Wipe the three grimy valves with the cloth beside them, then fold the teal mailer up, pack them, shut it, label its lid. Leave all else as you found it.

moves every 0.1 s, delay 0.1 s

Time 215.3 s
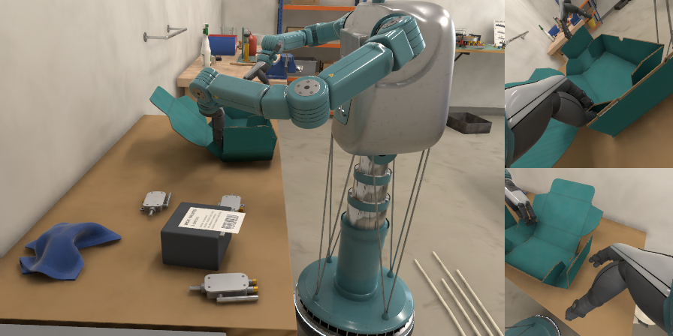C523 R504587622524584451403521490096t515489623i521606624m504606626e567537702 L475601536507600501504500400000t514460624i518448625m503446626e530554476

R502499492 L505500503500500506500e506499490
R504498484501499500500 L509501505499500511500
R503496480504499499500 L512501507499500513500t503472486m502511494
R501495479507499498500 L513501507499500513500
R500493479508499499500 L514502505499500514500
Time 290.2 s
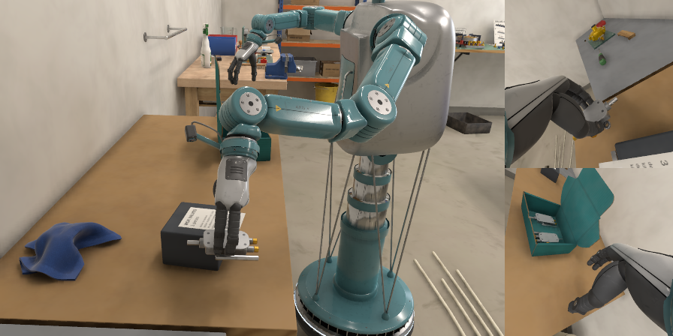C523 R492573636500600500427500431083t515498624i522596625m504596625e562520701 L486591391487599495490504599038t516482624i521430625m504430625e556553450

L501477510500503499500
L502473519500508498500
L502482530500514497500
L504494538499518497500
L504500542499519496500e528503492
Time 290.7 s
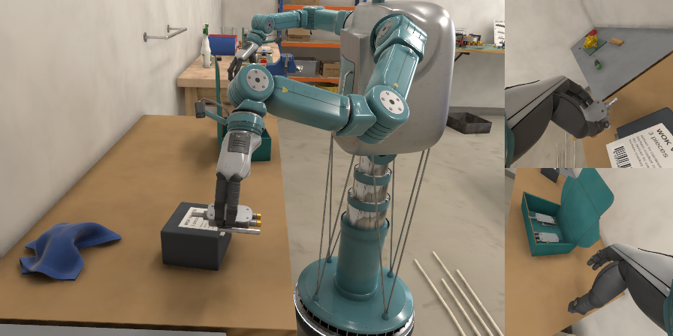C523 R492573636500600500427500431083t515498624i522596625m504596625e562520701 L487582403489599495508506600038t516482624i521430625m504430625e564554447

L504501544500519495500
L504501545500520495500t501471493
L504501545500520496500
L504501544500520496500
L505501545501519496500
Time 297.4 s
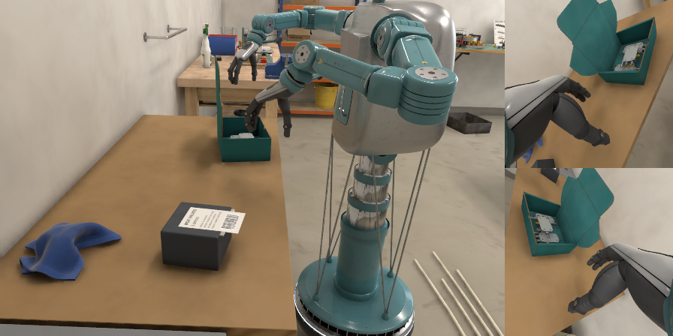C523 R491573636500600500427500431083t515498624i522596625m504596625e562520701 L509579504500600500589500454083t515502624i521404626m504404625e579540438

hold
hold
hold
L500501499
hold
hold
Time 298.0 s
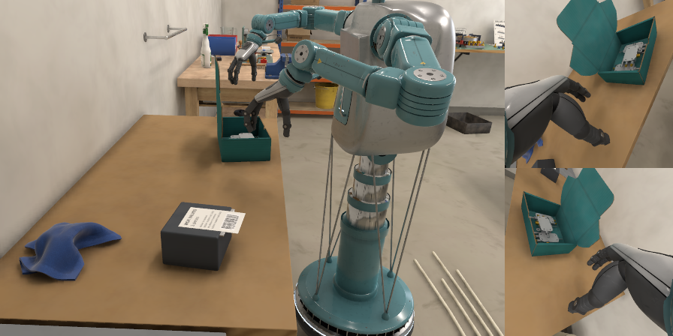C523 R492573636500600500427500431083t515498624i522596625m504596625e562520701 L510580504500600500589500454083t515502624i521404626m504404625e579540438

hold
R500499500 L500499500
R500494500e501499500 L500494500e500491499
R500487500e502498500 L501487500e501484499
R501479501e503495499 L501479500e501480500
R501474500e503491499 L501474501e501480501
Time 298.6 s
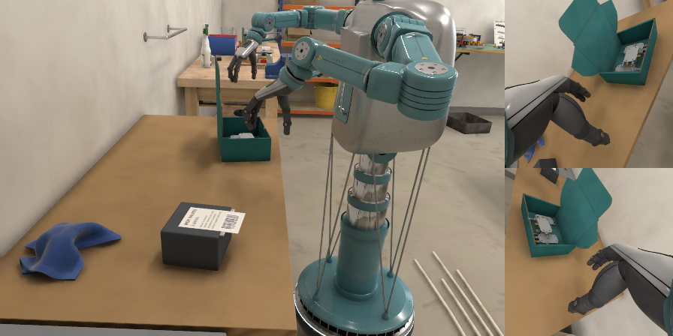C523 R492568636500600500427500431083t515498624i522596625m504596625e562519701 L510574504500600500589500454083t515502624i521404626m504404625e579534438

R500473500e502488498 L500473500e501480501
R499475500e502486498 L500475500e501481502
R499477500e502485498 L499477500e501481502
R500477500e502485498 L500478500e501480501
R500478500500501500500e502486498 L500478500e501481501
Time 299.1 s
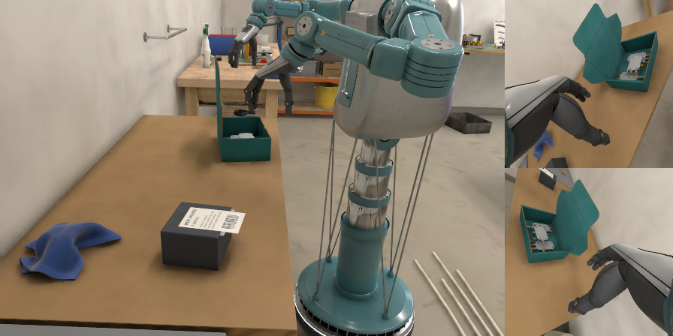C523 R492556636500600500427500431083t515498624i522596625m504596625e563512700 L510562504500600500589500454083t515502624i521404626m504404625e579524439

R500479500e501487498 L500478500e501481501
R500481500e501488497 L499480500e501482501
R499483500e501489497 L499482500e501481501
R499487500e501492497 L500487500e502483501
R500494500e500500497 L500494500e501490501
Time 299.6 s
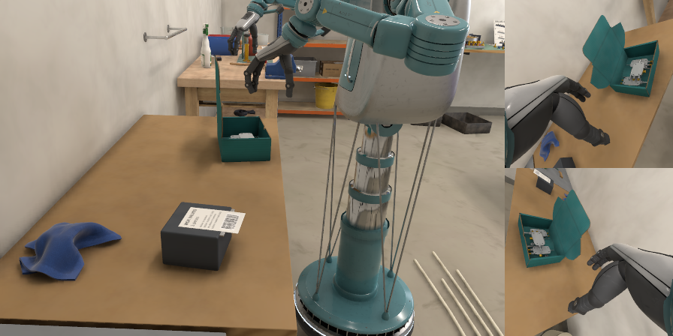C523 R491545636500600500427500432083t515498624i522596625m504596625e563506699 L510551504500600500589500454083t515502624i521404626m504404625e580514440

Re500505498
hold
hold
hold
hold
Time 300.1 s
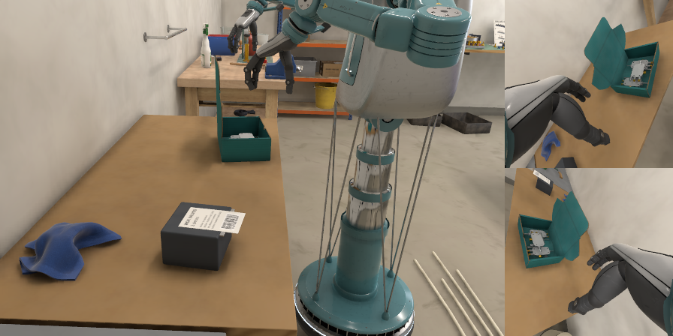C523 R492545636500600500427500432083t515498624i522596625m504596625e563507698 L510551504500600500589500454083t515502624i521404626m504404625e580514440

B500498504
B499491518
B498482535
B498476546
B498475545
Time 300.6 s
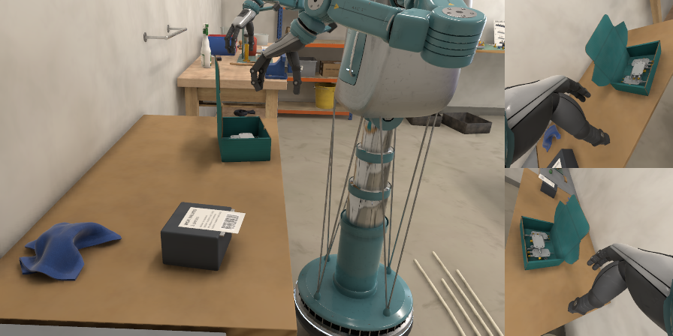C523 R486545631500600500434500424083t515498624i522596625m504596625e553507700 L518551502500600500593500464083t515502624i521404626m504404625e592513445

B498481533
B499492515
hold
hold
hold
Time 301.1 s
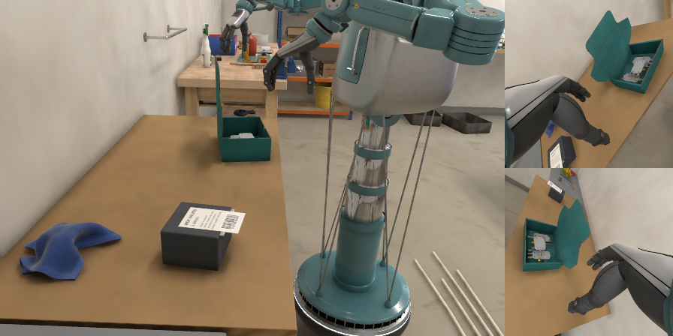C523 R484545629500600500438500422083t515498624i522596625m504596625e545507702 L522551502500600500595500468083t515502624i521404626m504404625e601513449

hold
hold
hold
hold
R495503497497506498500t500503500i499498500m500499500 L487502503504496500500t500497500i500503500m500503500
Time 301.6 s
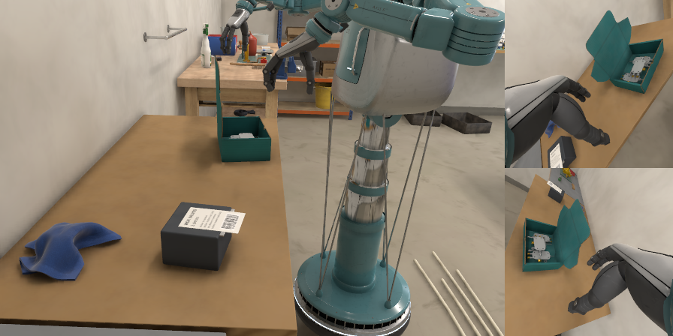C523 R484545629500600500437500422083t515498624i522596625m504596625e546507702 L521551502500600500595500469083t515502624i521404626m504404625e601513449

R491507494494512496500t500510501i499494501m500497500 L473503507507492499500t500493501m500502500
R488509491493515495500t500505500i500495500m500495500 L466505509509490498500t500498500i500500499
R488508490493515495500t500508501i500495501m500497500 L466505509509490498500t500496500i500503500m500505500
R489508491493515495500t500499500i500501500 L468504508509490499500i500503500
R490508492493515495500t500503500i500497500m500495500 L468504508509490500500t500497500i500505500m500505500
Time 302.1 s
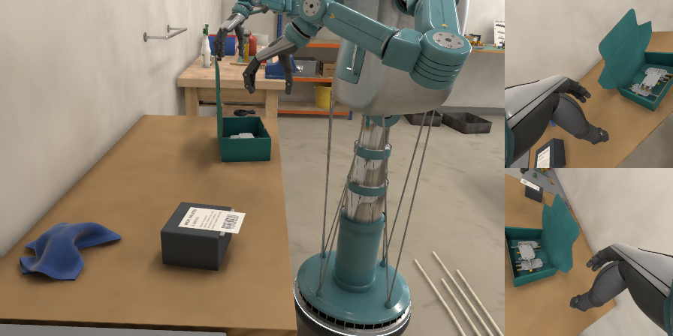C523 R479549625506599487420498440070t515506625i521590626m504592625e543510699 L506553507502599515599500484073t516496625i521408626m504410625e587528457

R489508492493515496500i500499499 L467505508509490500500t500497500i500504500m500505500
R489508492493515496500i500496499m500495500 L467505509509490499500t500497500i500506500m500505500
R489509491493515495500t500502500i500497500m500495500 L468504508509490499500t500497500m500505500
R490509491493515495500t500503500i500495500m500495500 L468504508509490499500t500495500i500506500m500505500
R490508491493515496500i500495500m500495500 L469506509509490499500t499492500m500505500
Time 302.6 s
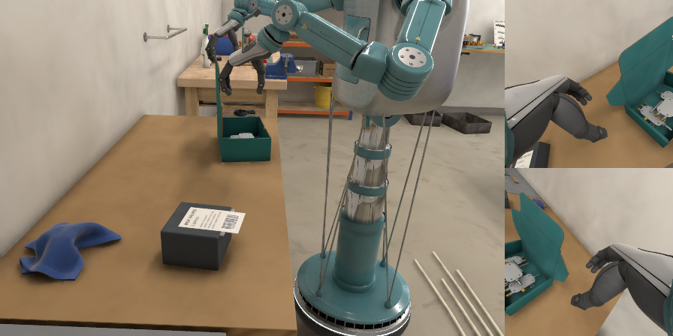C523 R473553620509596473407499464061t515508625i521585626m504584625e541515696 L489555512500595531600499502062t516492625i521416626m504417625e574535466

R491508492494515496500t500503500i500495500m500495500 L471508511509490500500t500495500i500504500m500505500
R493510492494514495500t500503500i500495500m500495500 L476513515506492500500t500497500i500505500m500505500
R494512490494514495500t500506500i500495500m500495500 L483519518504495500500t500497500i500505500m500505500
R496520483495509497500t500504500i500495500m500495500 L490523520t500497500i500505500m500505500
R498528476498504499500t500503500i500495500m500495500 L495524520t500496500i500506500m500504500
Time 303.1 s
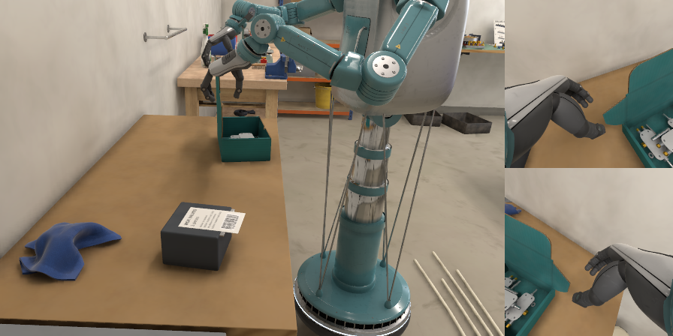C523 R469561613509591460401504487047t515515625i521577625m504576625e538520691 L478564522498591541599497513046t515485625i521423626m504425625e567541476

R501530474t500504500i500495500 L497521518t500496500
R503526477t500504500i500496500m500497500 L498518515t500496500i500504500m500502500
R504521483t500505500e497510489 L499515512t500495500
R503516487i500498500e498506492 L500512510t500493499i500505499m500503499
R501509492t500511498i500493499m500496499 L500507506t501486497i500509498m500506499
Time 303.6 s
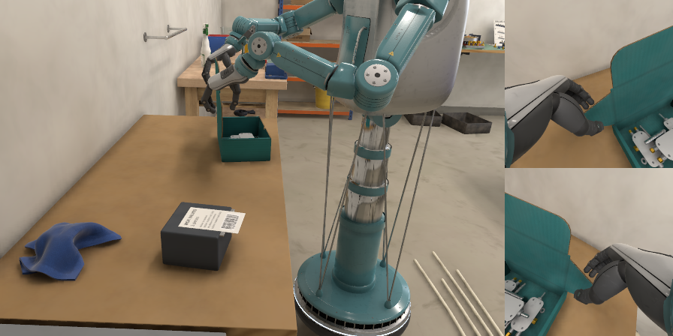C523 R470572603508591460401503487037t515520625i521572625m504572625e536527684 L478572529497591541599497513034t515478624i521430625m505428625e567545481

Rt500502500i501500500m500499500 Lt500499500i500499500m499500500
Ri500501500
Rt500500501i500499500m500498500 Lt499502501i500499501m500501501
Rt500505500i500496500m500495500 Lt500497500i500504500m500505500
Lt500495500
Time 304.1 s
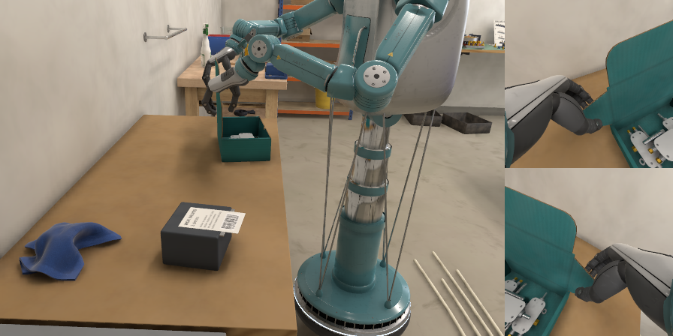C523 R470573603508591460401503487027t515525625i521568625m504568625e536528683 L478573529497591541599497513027t515474624i521432625m504432625e567545481

Rt500506499i500496500m500495500 Lt500495500i500505500m500505500
Rt500505500i500496500m500495500 Lt500496500i500504500m500505500
Rt500504500i500496500m500495500 Lt500496500i500505500m500505500
Rt500503500i500496500m500495500 Lt500496500i500505500m500505500
Rt500504500i500496500m500495500 Lt500496500i500505500m500505500
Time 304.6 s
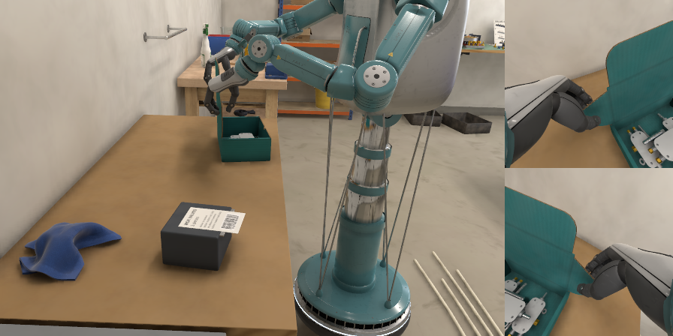C523 R470573603508591460401503487015t515532624i521562625m504561625e536528683 L478573529497591541599497513014t516468624i521439625m504439625e567545481

Rt500504500i500496500m500495500 Lt500496500i500505500m500505500
Rt500504500i500496500m500495500 Lt500496500i500505500m500505500
Rt500505500i500495500m500495500 Lt499496500i500505500m500505500
Rt500505500i500495500m500495500 Lt499496500i500505500m500506500
Rt499505500i500495500m500495500 Lt500496500i500506500m500505500
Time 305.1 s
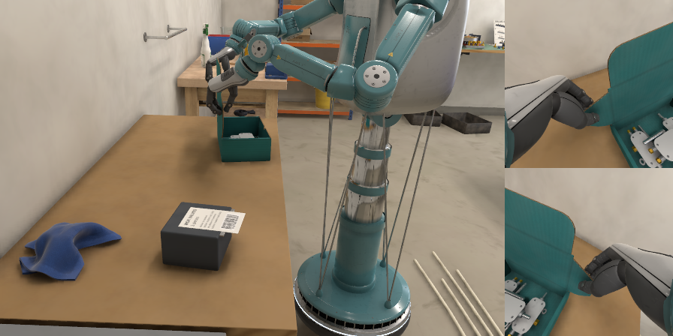C523 R470573603508591460401503487002t516538625i521556626m504553626e536528683 L477573529497591541599497513002t515463624i521446626m504447626e567545481

Rt499505500i500495500 Lt500495500m500502500
Rt500506498i500496499m500498499 Lt501494498i500504498m500502498
Rt502517493i499490495m500495497 Lt502482493i499511494m501506496
Rt503528486i498483491m501492494 Lt503472486i498518490m501510494
Rt504530484i498481490m501491494 Lt504471485i498519490m501510494
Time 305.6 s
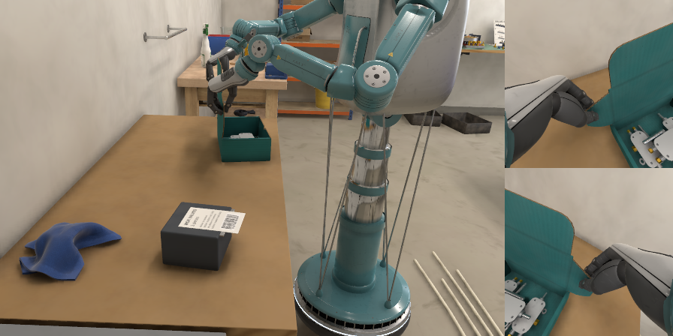C523 R470573603508591460401503487000t516541624i518554625m504552625e536528683 L477573529497591541599497513000t515460624i521448625m504448625e567545481

R501500500500501500500t503529486m501490495 L500499500500499500500i498520491m500511495
R500499500501506497500 L500499500500494497500i498520490
R500499500502512494500i499481491 L500499500500488493500m501511495
R500499499502515492500 L499499499501485491500
R500499499502516492500 L499499500501484491500
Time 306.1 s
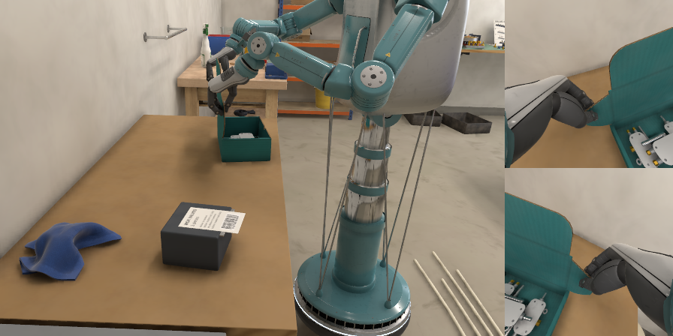C523 R470573602509591461401511501000t516540624i520553625m505552625e534528680 L477573529499591541596489527000t515461624i521449625m504448625e565546484

R499499500502516492500 L500499501500484491500t504471486i498518491
R499500500502516492500 L500499501500484491500
R500500500502516492500 L500499501501484491500
R500500500502516491500 L501499501501484491500
R500500500502516491500t504530485i500484492m500488493 L502499502500484492500t506471486i498516492m500513493
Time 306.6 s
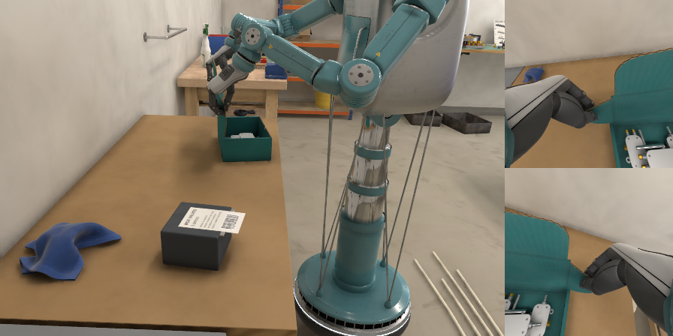C523 R470572602512591460409526533000t515540624i519551624m504553626e531529674 L478573530502591541579474555000t513461624i521451624m505446626e559546491

R500500499503516492500 L503499502500484492500
R502500498503516492500 L504499504500484492500
R504500497502516492500i498487494 L505498506500484492500i497514493m497515492
R506500494502516492500e492498484 L505498509500484493500
R507499491502516493500 L505499512500484493500
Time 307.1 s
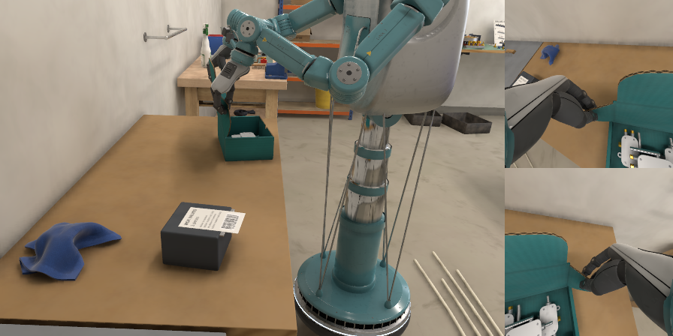C523 R471572601512591461427535558000t514539624i525550624m501553626e527529666 L480572531502591541556465575000t514461624i523451624m509446626e555545498

R508500487502515493500 L504499515500485493500t507471486e488496517
R508500484502513493500 L502499518501487494500e487492514
R507500482501511494500i494485492m504487493 L501499519501489495500e486490511
R507501481500508495500i493483491 L500500518501491495500t506470485i496517491e487490509
R506502484499504496500 L499501514e492494507
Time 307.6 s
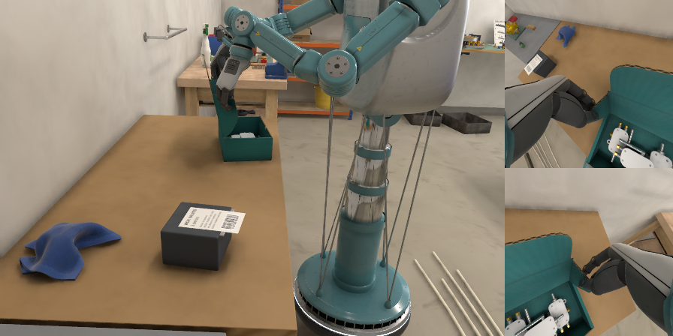C523 R473571596511592462444538574000t517541624i521556625m502551625e523529656 L481572537501592540535463586000t517461624i523448625m508447625e549542504

L500502510502500498500e497498504
Rt500528486i497478490m503489494 L500502507
Lt505470486i499520491
hold
R503502492497496498500t499515494i497488496m501494497 L500501505t502484494i500511496m498508496
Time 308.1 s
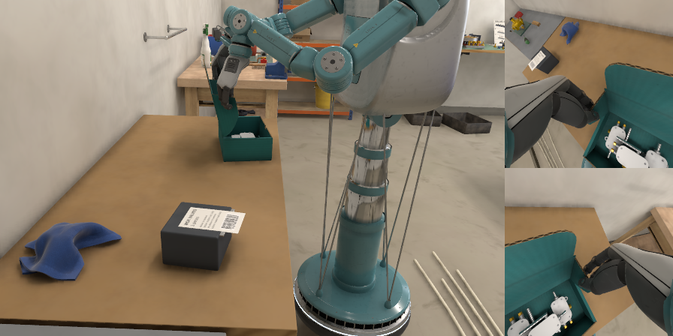C523 R474571596511592463447537576000t519541624i524557626m503551625e523529654 L481571538501592539533463587000t517461624i521447626m508447625e548541505

R504500492497495497500t499500500i499500500m499500500 L501499506503504498500t500500499i499500500m499500500e498497498
R505498493497494496500t500499500i500501500m499501500 L502498506504505496500t500501500i499499500m500499500e496494496
R505497496497494496500t500498500i501501500m499502500 L503497505504506496500t499501500i499499499m501498500e496493495
R503496499497494496500t499501499i500498499m500501500 L503496504503505496500t500499500i500502499m501499500e497493495
R503495499498494496500t499500500i500498499m500501500 L503495504502505497500t499500500i500502499m501499500e496492495
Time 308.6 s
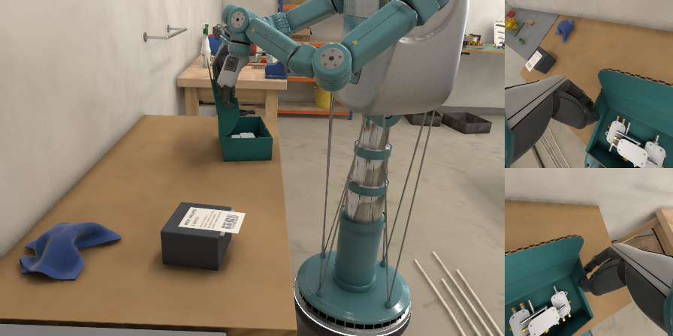C523 R476570595520590462444542571004t519538624i523562627m502553625e522528654 L483570540509590542536458583005t517463624i520442626m508445626e546538503

R503495499499494497500t499496500i500501499m500506500 L502495503502505497500t500505500i500497499m501495500e496492495
R503495499498493498500t498488500i499506498m500513500 L503495504502506498500t499511500i500491499m500490500e498494494
R504496498497492500500t498493500i498501498m501508500 L503496504502508501500t499506500i501496498m499496499e501497493
R504497497497490503500t498491500i498504498m502510500 L504497505502511504500t499508500i501493498m498494499e504501491
R505498496497488504500t498496500i498499498m502504500 L504499505502512505500t499503500i501498498m498498499
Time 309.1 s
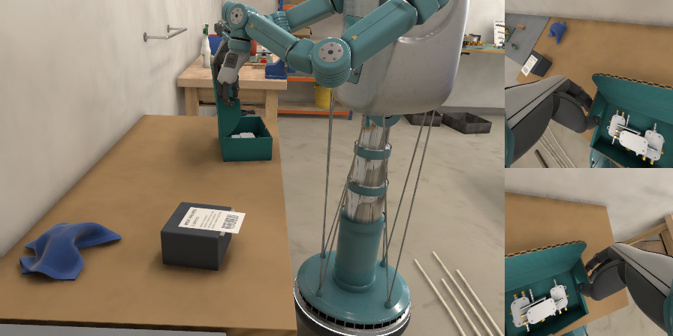C523 R477568595525589462437544563022t517530624i522570625m503563625e523527657 L485568541514590542545456578022t516471624i521433625m507437626e546536499

R506498496496488505500t499493500i498503498m501508500 L504499505502512505500t499507500i500494498m499493500
R506498497496488505500i499501499 L503498505502512506500i500497499m498494500
R505499497496488505500t499495500i499502499m500506500 L503498505503512506500i500497500m498494500
R504499497497488505500t500496500i500500501 L503499504502512506500t500503500i501499500m498495500
R503500497497488505500i500498500 L502500504502512506500i501501500m499497500
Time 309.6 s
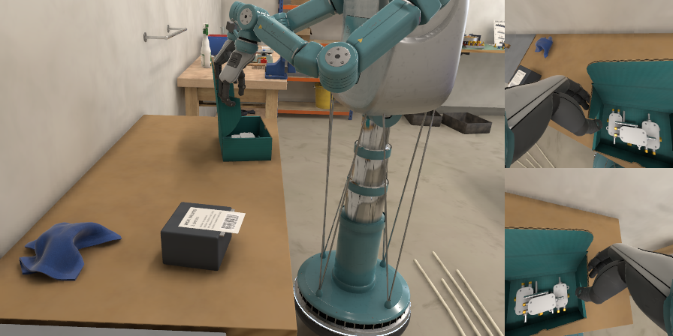C523 R480567593525589463420540544039t515522624i519579625m504573625e525529662 L487567543514590542566460564039t515478624i521423624m504427625e549538495

R503500497496488505500t500497500i501498500m500502500 L502500505502513506500t500503500m500498500
R503501497496488504500i501497500 L502500505502513506500t500502500i501503501m500499500
R503500496496488505500t500498500m500502500 L502500504502513506500t500502500i501503501m500498500
R503500496496488505500 L502500503503512506500
R503501496496488505500i502496500 L501501504503512506500i501504500m500499500
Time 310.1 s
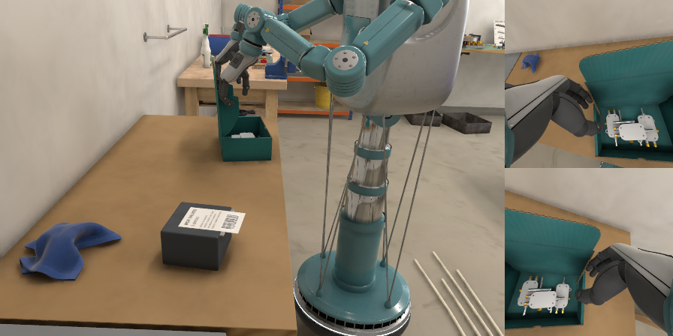C523 R481567592525589462409535524042t515519624i519578625m504575625e527530667 L488567545513589543581465547042t515481624i521423625m504425625e553539490

R501501496496488505500i502496500 L500502505502512505500i501504500
R500501496496488505500 L499502505502513505500
R500502495497488505500i502498500 L499502504502512506500
R500502495497488505500i502499500 L499501503502512506500
R499502495497488504500i502500501 L499501504502512506500
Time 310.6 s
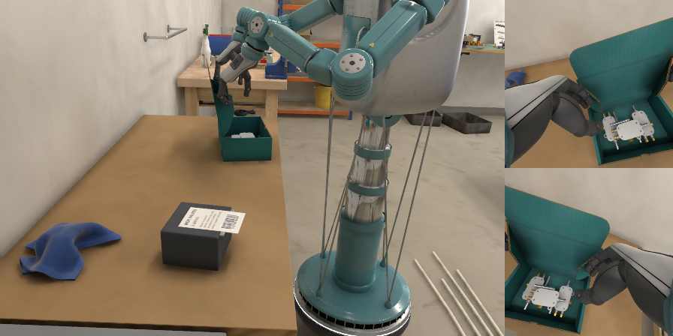C523 R482568590524589463404527502041t515519624i521574625m504575625e529531671 L487568547514589543592473527041t515481624i521427625m504425625e556540487

R499501497497490503500i502501501 L498501504502509504500
R499501499498495502500i501502501 L499501502501505502500i501499500
Ri501503500
Ri500503500 Li500498500
hold
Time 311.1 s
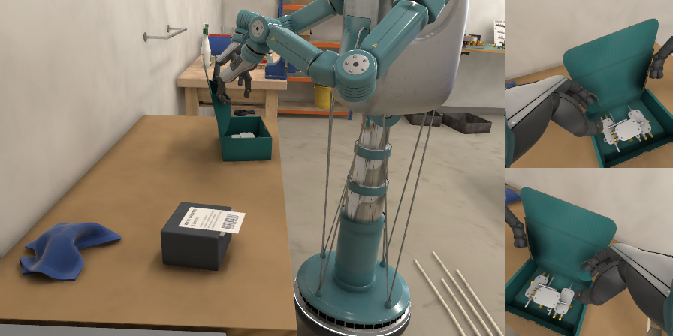C523 R481568589525589462403525495042t515519624i522576626m504575625e530531672 L487568548514589543595475520041t515481624i522426625m504425625e557541486

L499501500i500498500
Ri500502500
Ri499502500
hold
Li500498500
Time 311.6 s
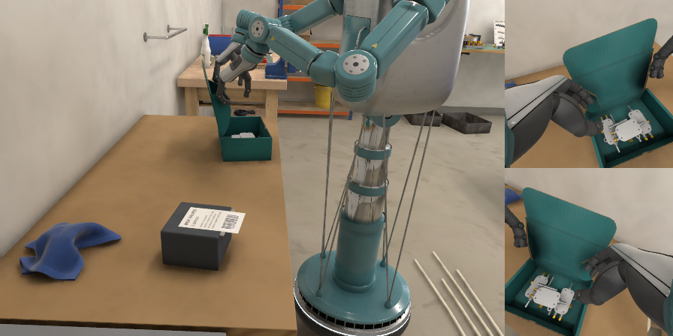C523 R481568589525589462403525495042t515519624i521577626m504575625e530531672 L487568548514589543595475521041t515481624i521425625m504425625e557541486

Ri500502500
hold
L500500500
R500500501 L500500499i500499501
R501500507 L502500494
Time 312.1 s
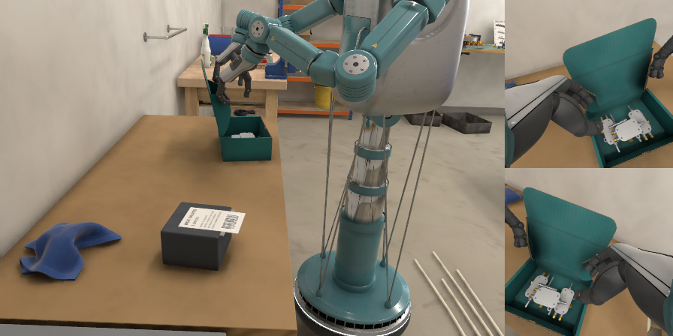C523 R481568589525589462403525495043t515519624i521577626m504575625e530531672 L487568548514589543595475521042t515481624i521424625m504425625e557541486

R501500513 L505500488
R499500516 L505500484
R497500516i500500499e504493513 L503500483
R496500516 L501500483i500500499
R497499519500499500500 L503499482
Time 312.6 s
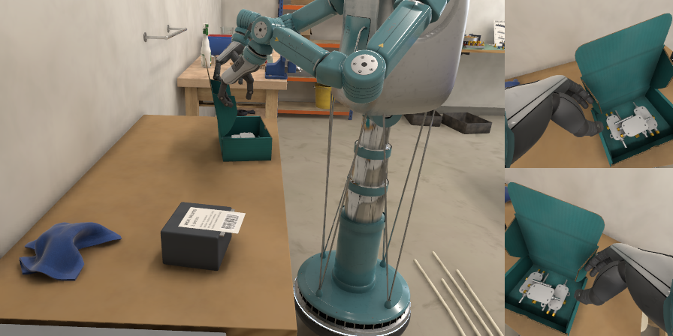C523 R481568597525589462403525495042t515519624i521577625m504575625e533529678 L489568540514589543595475521042t515481624i521424626m504425625e561540481

R509498529499497501500 L516493479500502501500
R522495538499494502500i500499500 L530484476500505503500e526490469
R528497535500491504500i500498500 L533477481498506505500
R525500524501489506500i500498500 L527474490495505506500i500501500
R517504511502487507500i500499500 L513474503491503507500
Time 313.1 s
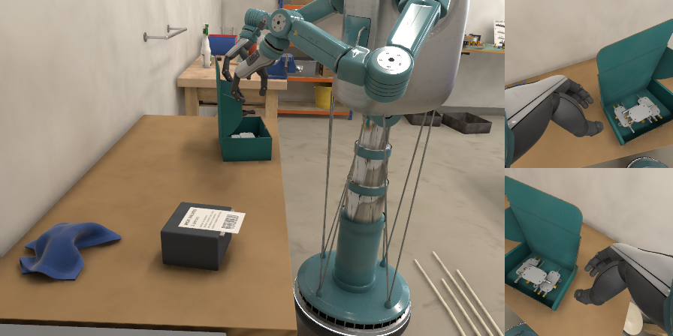C523 R491567612524591465403519484042t515519624i521576625m504575625e544524694 L501560530511591539597482515042t515481624i521424625m504425625e571535468

R510505503503485508500i500499500 L502475513487501509500
R507506499504484509500i500499500 L497476520485500510500
R507506497504483510500i500500501 L495476522485500510500
R508506495504483510500 L494476523486500510500
R508507495504484510500 L494476523485500510500
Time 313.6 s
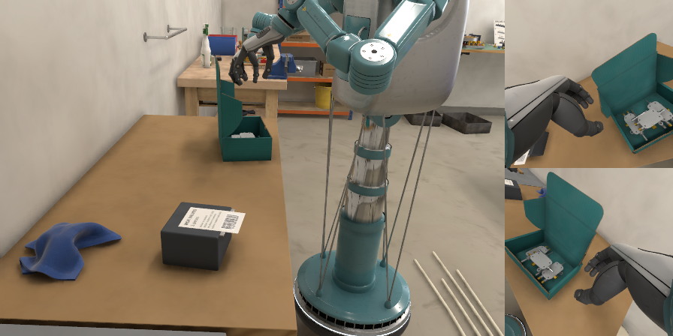C523 R495570612516596478410505457042t515519624i521576625m504575625e547524697 L499547538493598516599504516041t515481624i521425625m504425625e559533476

R508508495504484510500 L492479523485500510500
R508508495504484510500 L489482525486500511500
R508508495504484509500 L482487530490500510500
R507508494504484510500 L474491535495500509500i500499500
R506508494504484510500 L468496537498501509500i500501500m500501500e480493532
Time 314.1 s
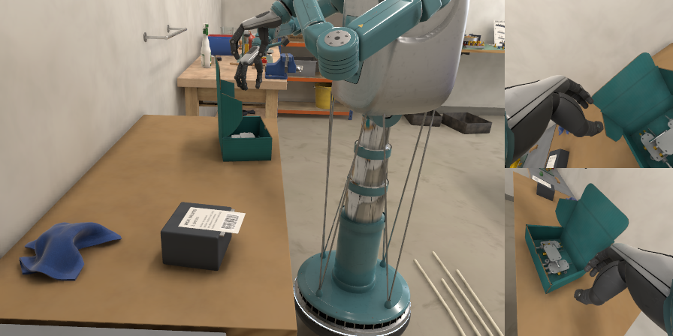C523 R499575610502599489428494431042t515519624i521576626m504575625e548525697 L489539554474596496596527513042t515481624i521425625m504425625e544528492

R505508494504484510500 L466499536499501509500i500499500e483494530
R505509494503483508500 L469501532499500508500t501496500i500502500m500502500e487496528
R504510494503482507500i500499500 L475502527499500507500t500499500i500501500m500501500e491497524
R502511494502482506500 L485501516
R501511493501482505500
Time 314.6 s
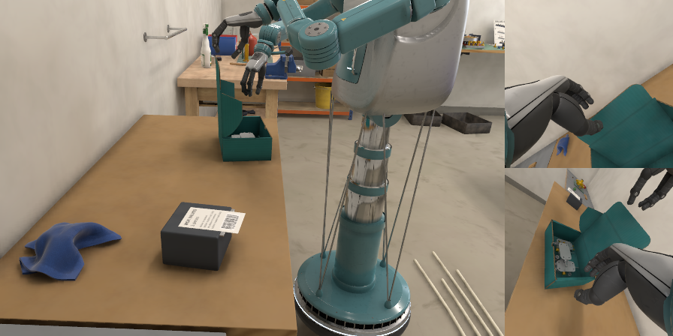C523 R500580607492599494451490413041t515519624i521575626m504575625e547525696 L477539568463593494592537512038t515480624i521426625m504426625e538525506

R500511492501482505500 Lt500501500
R500512492501481505500i500499500
R499512493501481505500
R499511493501481505500
R499511493501481505500
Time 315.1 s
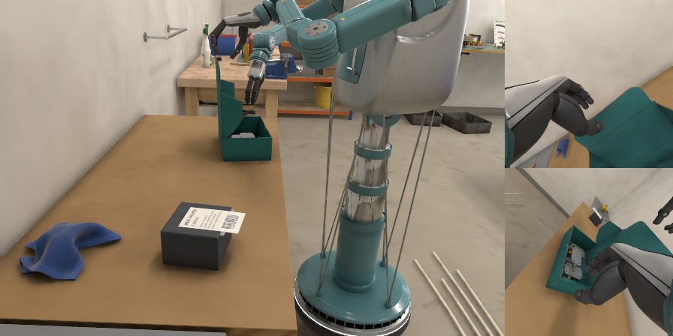C523 R500586603485599492484489402041t515519624i521574626m504575625e543525692 L477539568463593495592537512039t515480624i521426625m504426625e538526506

R499512492502481505500
R499512493502481505500t500501500m500499500
R499511493501482505500
R499507496500489503500
hold
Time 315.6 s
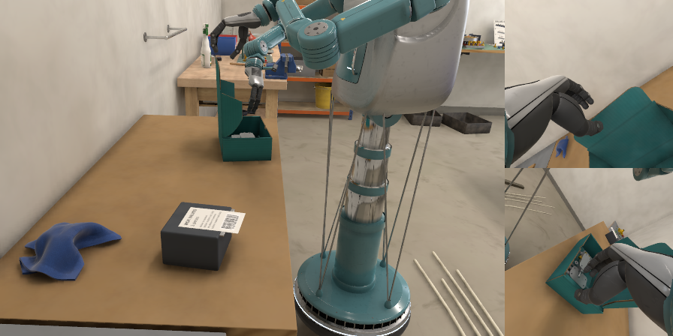C523 R499591599481597488514491401040t515519624i521574626m504574625e539527687 L477539568463593495592537512039t515480624i521426625m504426625e538526506

hold
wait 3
L499500500
hold
R500500501
hold
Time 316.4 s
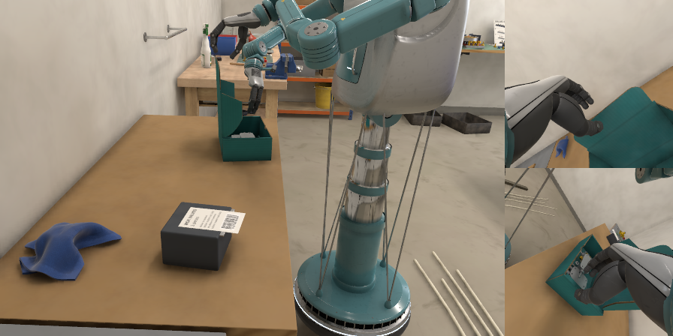C523 R499591600481597488514491401040t515519624i521574626m504574625e539527687 L477539568463593495592537512039t515480624i521426625m504426625e538526506

hold
hold
R500508500t500502500i500498500 L497507500t500498500m500501500
R500517500t500508499i500494499m500498500 L494514500t501491498i500505499m500503499
R500521499501499500500t500500501i500499500m501500500e499506494 L492518499t500497500i500503500m500503500
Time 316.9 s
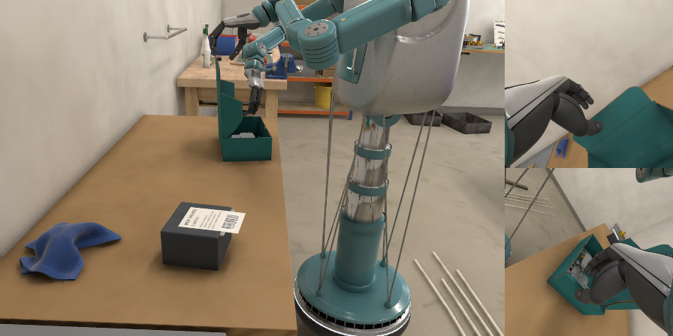C523 R499595600481597489515491401034t515523624i521570625m504573625e539529686 L475542568463593495592537512033t516476624i521429625m504428625e539527506

R500520499t500508499i500494499m500497500e498506494 L492517498t500493499i500505500m500503500
R500519500t500500501i501500500m500499500e500507495 L493518498t499502501i500499501
R501519500t500505499i500497499m500498500 L493517499t500498500i500501500
R500511500t501513497i500491498m500495499 L495510500t501488497i500509498m500505498
R500504500t500498500i500501500m500498500 Lt500497500i500503500m500501500
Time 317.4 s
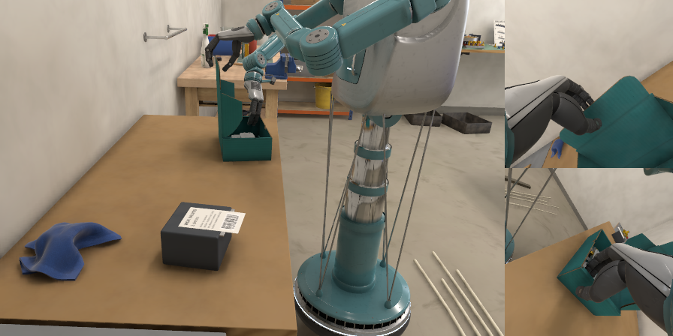C523 R499603600481598489515492401025t516529623i521566624m504571625e539532683 L472550567463593495592537512026t515472623i521432625m504431625e540530506

Ri500503501 Lt501490498i500507499m500504499
Rt499496502i500502502m500499501 Lt499504502i500498501m500500501
Rt500502501i500498501m500496501 Lt499501502i500502501m500504501
Ri500496500 Lt499501502i500502501
Rt500506500i500494500m500495500 Lt500497500m500504500
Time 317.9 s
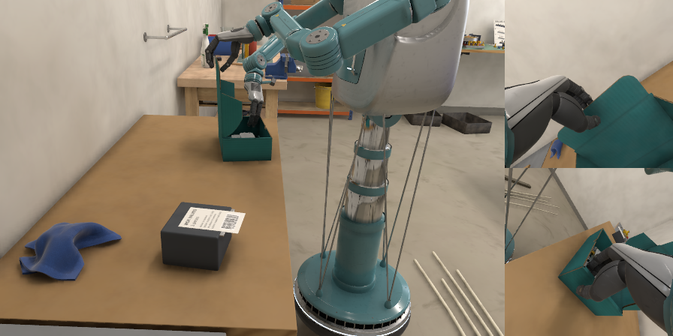C523 R499603600481598489515492401023t515529625i521566626m504566626e539532683 L472550567463593495592537512019t515470625i521436626m504435625e540530506

Rt500505500i500494500m500494500 Lt500494500i500505500m500505500
Rt500505500i500495500m500494500 Lt500495500i500505500m500505500
Rt500505500i500494500m500494500 Lt500496500i500505500m500505500
Rt500505500i500494500m500494500 Lt500495500i500506500m500505500
Rt499500500i500494500m500494500 Lt500495500i500506500m500505500
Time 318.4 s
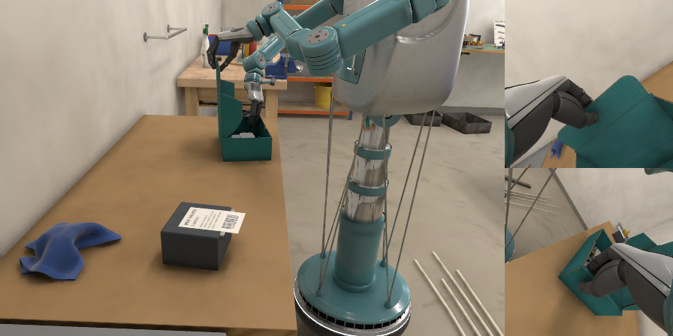C523 R499603600481598489515492401008t515535625i521558626m504558626e539532683 L472550567463593495592537512006t515463625i521443626m504442625e540530506

Ri500498499m500494499 Lt500495500i500506500m500505500
R500501500t501513496i499492497m500496498 Lt500500499i500502500m500506500
Rt503525490i499486493m500494496 Lt500491497i499506498m500502499
Rt504533485i499480491m501491495 L500501500t502479492i499513494m500504497
Rm501491495 Lt504468486i498519491m500507495
